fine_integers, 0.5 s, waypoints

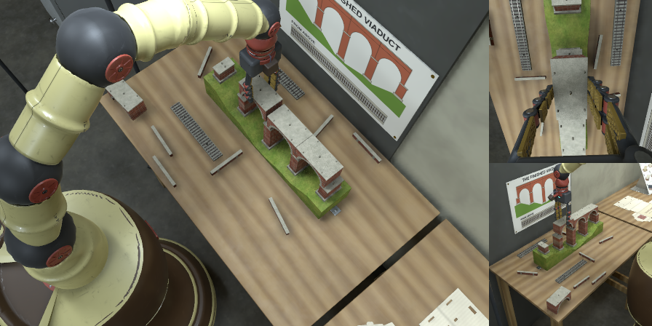R 641 67 222, 0 0 -100, 100 -1 0, 57. Base. Camera 223 -429 1298, 22 31 -93, 78 -63 -3
64132,6683,22178,22337,22065,-54,5659,0,0,0

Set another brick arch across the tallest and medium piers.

64082,6110,21129,22347,22065,-56,4777,4,21,4
